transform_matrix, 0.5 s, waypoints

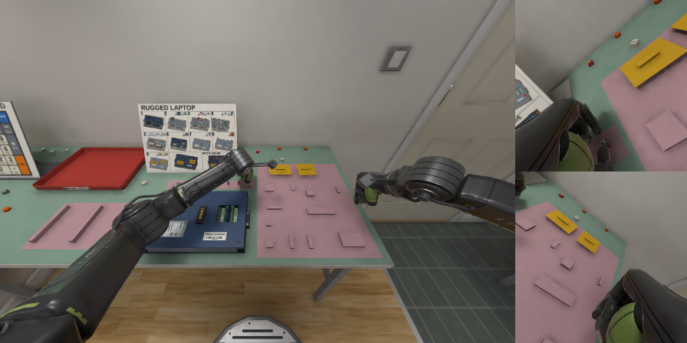R 431 -304 908, -1 1 -100, 100 -1 -1, 0, tips 21 44 80, 17 46 124, 6 43 75, -10 41 66, -23 39 59. L 622 37 795, 0 1 -100, -100 0 0, 8, tips 17 -31 106, 18 -63 108, 6 -43 74, -10 -40 66, -21 -39 59. Base. Head 0 42. Camera 106 -2 1322, 74 0 -67, 0 -100 0
right matrix: 0.012 1.000 -0.008 0.431 1.000 -0.012 0.005 -0.304 0.005 -0.008 -1.000 0.908; gripper: 0.000; thumb: 0.021 0.044 0.080; index: 0.017 0.046 0.124; middle: 0.006 0.043 0.075; ring: -0.010 0.041 0.066; little: -0.023 0.039 0.059
left matrix: 0.000 -1.000 -0.004 0.622 -1.000 0.000 0.007 0.037 -0.007 0.004 -1.000 0.795; gripper: 0.008; thumb: 0.017 -0.031 0.106; index: 0.018 -0.063 0.108; middle: 0.006 -0.043 0.074; ring: -0.010 -0.040 0.066; little: -0.021 -0.039 0.059
base: 0.000 0.000 0.000
head: 0.000 0.734

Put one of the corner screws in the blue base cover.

right matrix: 0.012 1.000 -0.008 0.430 1.000 -0.012 0.005 -0.304 0.005 -0.008 -1.000 0.908; thumb: 0.021 0.044 0.081; index: 0.017 0.048 0.125; middle: 0.006 0.044 0.075; ring: -0.010 0.040 0.067; little: -0.022 0.038 0.060
left matrix: 0.001 -1.000 -0.004 0.622 -1.000 -0.001 0.008 0.038 -0.008 0.004 -1.000 0.792; thumb: 0.017 -0.030 0.107; index: 0.017 -0.063 0.108; middle: 0.006 -0.043 0.075; ring: -0.010 -0.040 0.067
